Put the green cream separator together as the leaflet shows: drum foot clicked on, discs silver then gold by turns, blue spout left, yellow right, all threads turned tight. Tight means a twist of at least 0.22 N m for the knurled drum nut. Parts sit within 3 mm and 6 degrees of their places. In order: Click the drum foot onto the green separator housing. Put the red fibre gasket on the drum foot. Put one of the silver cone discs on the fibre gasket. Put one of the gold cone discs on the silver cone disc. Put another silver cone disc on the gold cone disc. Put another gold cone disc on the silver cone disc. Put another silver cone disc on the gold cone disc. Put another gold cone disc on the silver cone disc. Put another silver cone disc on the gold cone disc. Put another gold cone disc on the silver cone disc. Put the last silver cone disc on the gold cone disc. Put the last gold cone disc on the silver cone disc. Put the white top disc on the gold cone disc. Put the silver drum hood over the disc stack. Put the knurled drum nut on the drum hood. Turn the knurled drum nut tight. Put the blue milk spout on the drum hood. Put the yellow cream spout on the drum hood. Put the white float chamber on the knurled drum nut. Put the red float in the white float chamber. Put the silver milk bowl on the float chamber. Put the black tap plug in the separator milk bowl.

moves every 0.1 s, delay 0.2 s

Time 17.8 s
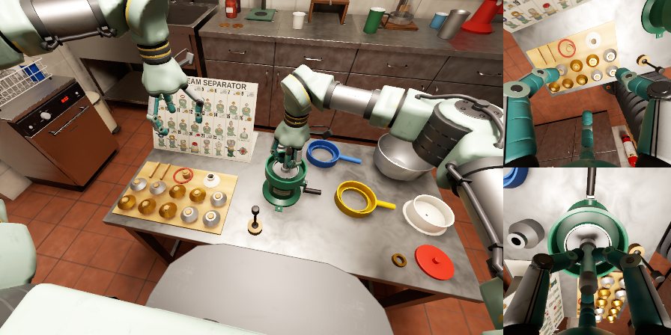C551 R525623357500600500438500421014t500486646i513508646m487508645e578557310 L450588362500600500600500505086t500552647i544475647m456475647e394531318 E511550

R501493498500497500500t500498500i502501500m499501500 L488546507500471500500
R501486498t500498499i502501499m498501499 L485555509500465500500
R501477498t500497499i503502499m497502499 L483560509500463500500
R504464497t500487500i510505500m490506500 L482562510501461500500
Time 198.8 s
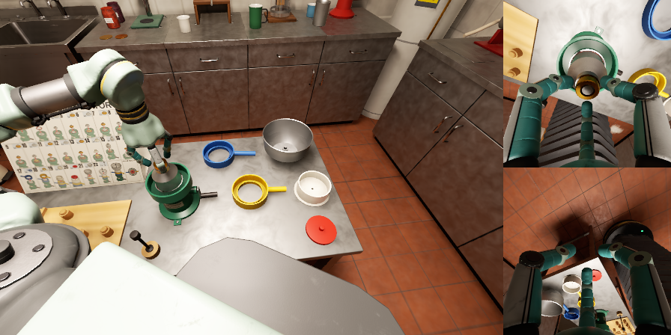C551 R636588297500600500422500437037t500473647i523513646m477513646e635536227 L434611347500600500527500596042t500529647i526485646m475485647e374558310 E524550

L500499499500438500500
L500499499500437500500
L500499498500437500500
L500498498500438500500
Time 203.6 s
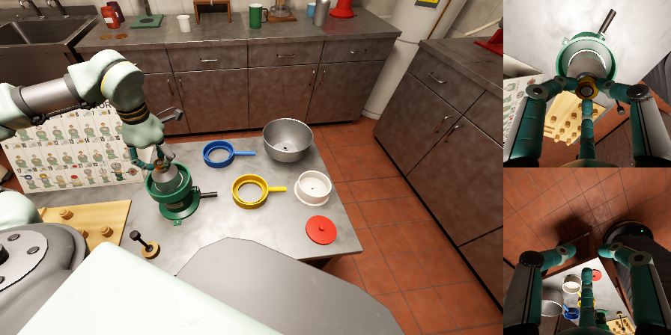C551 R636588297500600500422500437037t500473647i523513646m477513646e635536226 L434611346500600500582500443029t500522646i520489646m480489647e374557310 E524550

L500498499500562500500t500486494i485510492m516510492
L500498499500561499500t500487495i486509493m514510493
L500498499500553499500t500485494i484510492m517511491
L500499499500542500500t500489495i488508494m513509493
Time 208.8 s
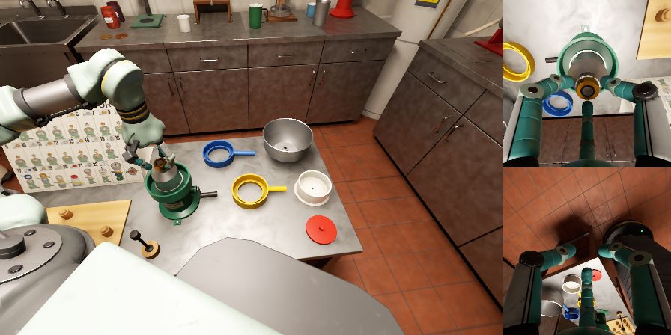C551 R636588297500600500422500437037t500473647i523513646m477513646e635536227 L434610347500600500415500447042t500530647i525485646m474486647e374559310 E524550

L499499499500506500500t500495500i496502500
L500499499500509500500t500495500i496502500m504502499
L500499498500518500500t500499500i499500500
L500499498500528500500t500493497i492505496m511506495
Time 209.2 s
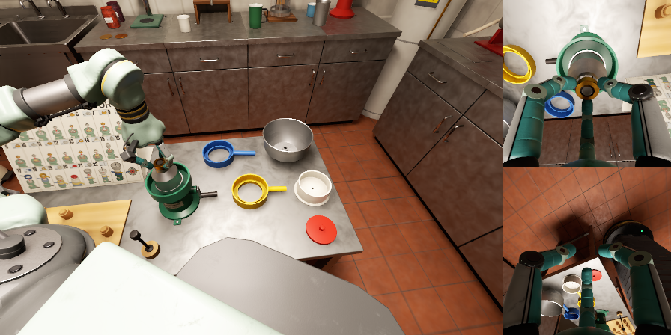C551 R636588297500600500422500437037t500473647i523513646m477513646e635536227 L434610347500600500412500453033t500524647i521487647m479488647e374559310 E524550

L500499499500542500500t500488495i486509493m517509492
L500499499500552500500t500487494i485509493m519509491
L500498499501559500500i486509493
L500498498501562500500
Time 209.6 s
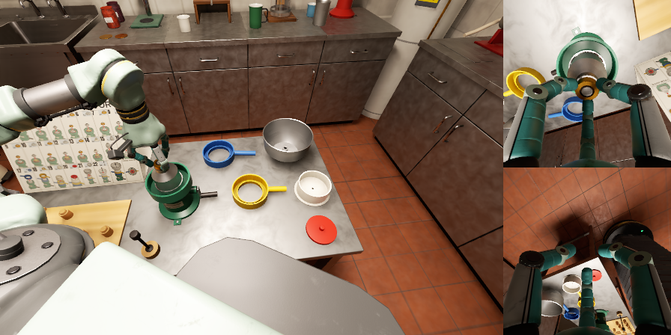C551 R636588297500600500422500437037t500473647i523513646m477513646e635536226 L434611347500600499400500497029t500523646i520488646m480490647e374559310 E524550

L500498498500562500500
L500498498500562500500t500486494i484510492m520509490
L500498498500562500500t500484493i482511490m523511488
L500498498500563500500t500483491i480513488m525512486
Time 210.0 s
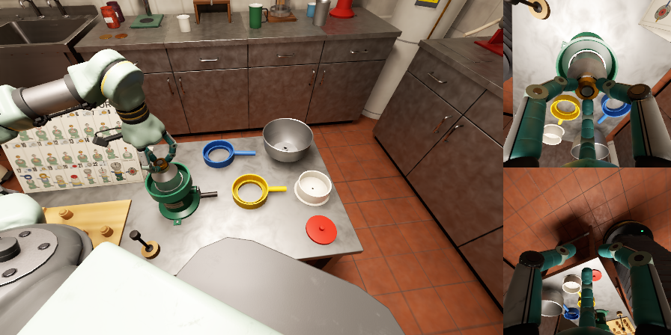C551 R636588297500600500422500437037t500473647i523513646m477513646e635536226 L434611347500600500426500567029t500523646i520488646m480490647e374558310 E524550

L500498498500563500500t500488495i486509493m518508491
L500498498500562500500m519508491
L500498498500562500500t500485493i482511490m522510488
L500498499500562500500t500487495i485509493m519508491
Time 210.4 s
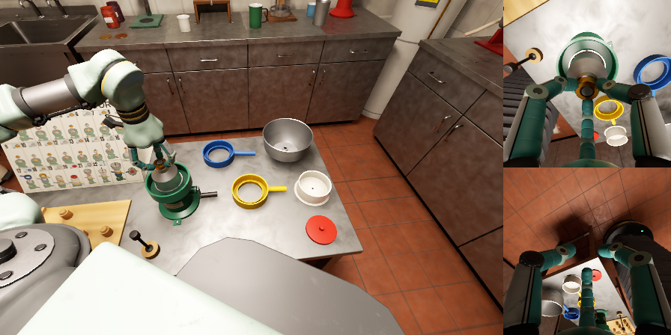C551 R636588297500600500422500437037t500473647i523513646m477513646e635536226 L434611346500600500494500600029t500523646i520489646m480490647e374558310 E524550

L500498499500563500500t500486494i484509492m520509490
L500498499500562500500t500484493i482511491m522510489
L500498498500562500500t500483492i479512489m524511487
L500498499500562499500t500484493i481511490m522510488
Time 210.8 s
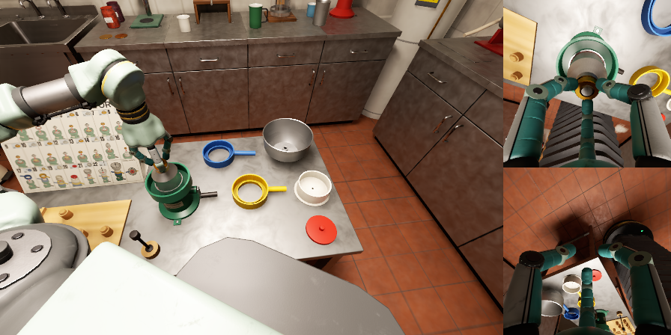C551 R636588297500600500422500437037t500473647i523513646m477513646e635536226 L434611347500600500573501569029t500522646i520489646m481489646e374558310 E524550

L500498499500563499500t500488495i485508493m518508492
L500498499500563499500m517508492
L500498499501562500500
L500498499501562500500i486509493
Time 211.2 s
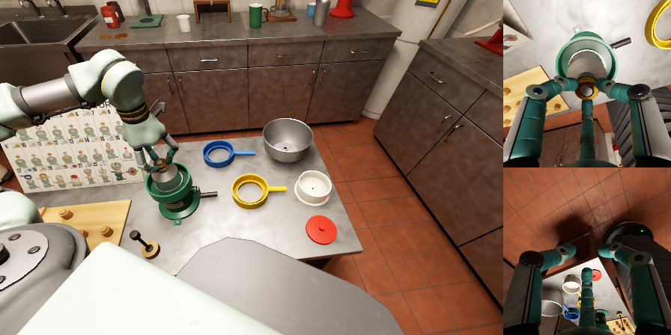C551 R636588297500600500422500437037t500473647i523513646m477513646e635535226 L434611347500600499600500507029t500522646i520488646m480489647e374557310 E524550

L500498498501562500500
L500498498500561500500t500487494i486512492m521507490
L500498498500549500500t500485493i485515490m525506488
L500499499500481500500i486517490m525504488
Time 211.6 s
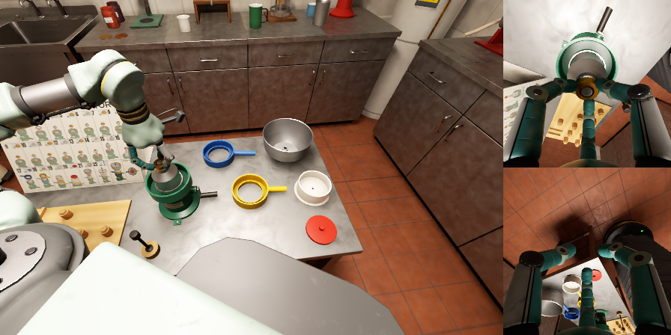C551 R636588297500600500422500437037t500473647i523513646m477513646e635536226 L434611346500600500577500436029t500522646i517485646m478492647e374557310 E524550

Li487521490m525500489
Li488522490m525499489
Li484519490m522503490
hold
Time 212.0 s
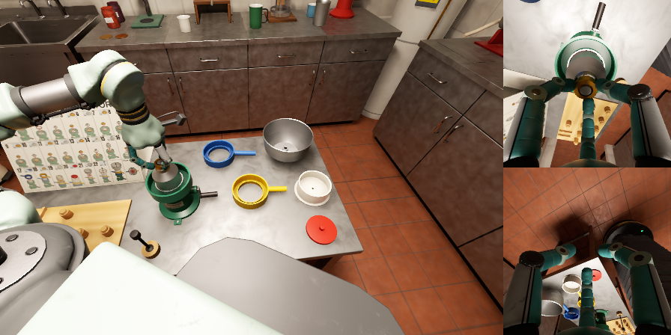C551 R636588297500600500422500437037t500473647i523513646m477513646e636536227 L434611346500600500586500449029t500522646i522487646m483490646e374557310 E524550

L501498502501503500500t500482491i474520483m524509486
L501498502501508500500
L501498502501513500500i475519484
L502498502500516500500i476520485m524507487
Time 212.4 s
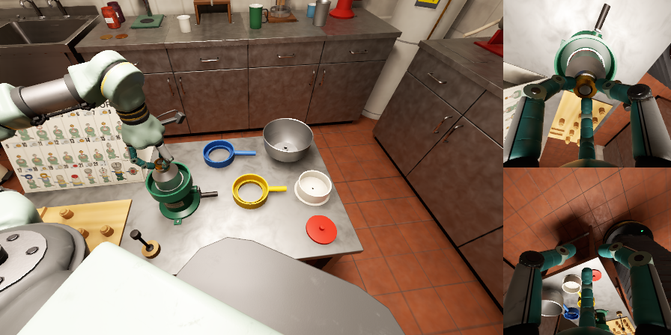C551 R637588298500600500422500437037t500473647i523513646m477513646e635536227 L434611346500600500585500447028t500522646i522487646m483490646e374557310 E524550

L502498502500517500500
L502498502500517500500t500481491i476523484m527505486
L502498501501518500500i479524485
L502498501501518500500t500482491i481525485m528502486
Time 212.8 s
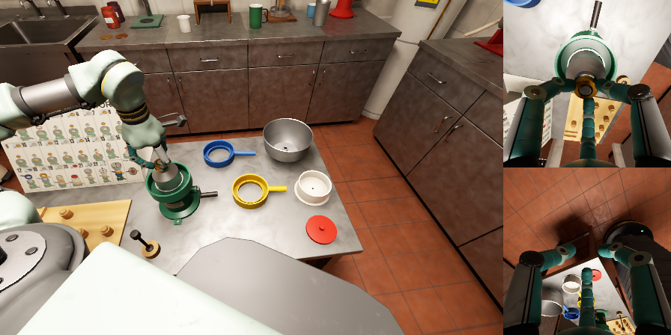C551 R637588298500600500422500437037t500473647i523513646m477513646e635536227 L434611346500600499573500432028t500522646i519484646m481493646e374557310 E524550

L501498501501516500500m529500486
L502498501501512500500t500483492i483526486m528499487
L502498501501509500500
L500499499500498500500i484527486m528497487
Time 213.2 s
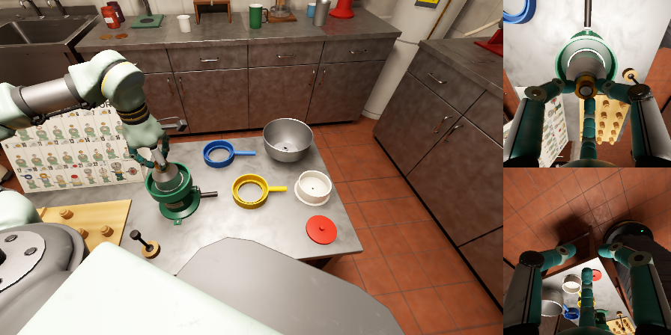C551 R636588298500600500422500437037t500473647i523513646m477513646e635536227 L434611347499600500560500420028t500522646i518484645m481494646e374557310 E524550

hold
Li485528486m528496487
hold
hold
